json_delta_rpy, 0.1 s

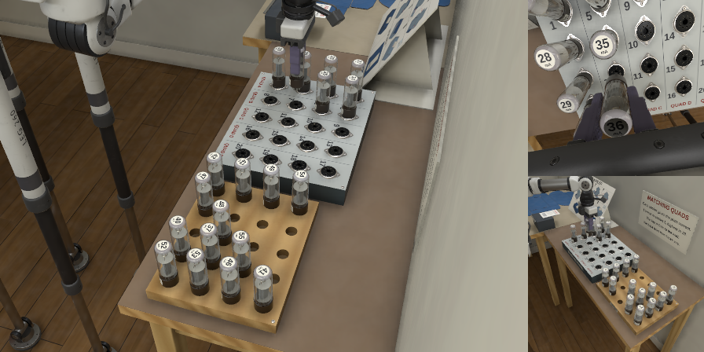R 634 178 156, 1 1 -100, -1 -100 -1, 29. Base. Camera 879 -885 861, -21 69 -69, 96 28 -1

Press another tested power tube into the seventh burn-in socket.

{"arm": {"position": {"x": 0.0, "y": -0.1, "z": -8.9}, "grip": 0.19}}
